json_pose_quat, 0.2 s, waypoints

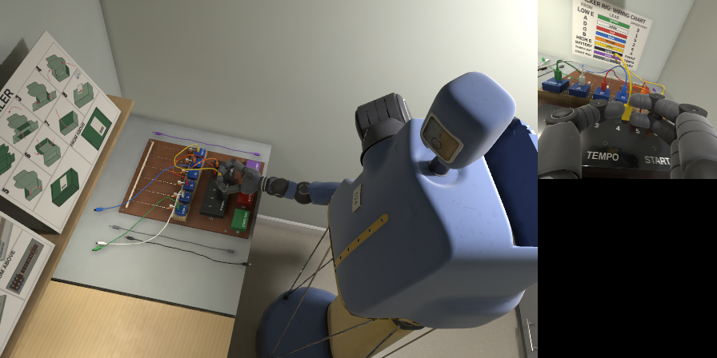R 492 -488 99, 93 -32 -16, -29 -93 22, 6, tips 0 -15 158, 15 12 159, -15 14 159. Base. Camera 511 478 1557, -13 -54 -83, -99 5 12
{"arm": {"position": [0.492, -0.488, 0.099], "rotation": [0.178, 0.762, -0.042, 0.622], "gripper": 0.006, "thumb": [0.000, -0.015, 0.158], "index": [0.015, 0.012, 0.159], "middle": [-0.015, 0.014, 0.159]}, "base": [0.000, 0.000, 0.000]}

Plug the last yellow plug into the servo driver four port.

{"arm": {"position": [0.512, -0.489, 0.082], "rotation": [0.151, 0.754, -0.047, 0.638], "gripper": 0.000, "thumb": [0.000, -0.012, 0.156], "index": [0.015, 0.010, 0.158], "middle": [-0.015, 0.012, 0.159]}}
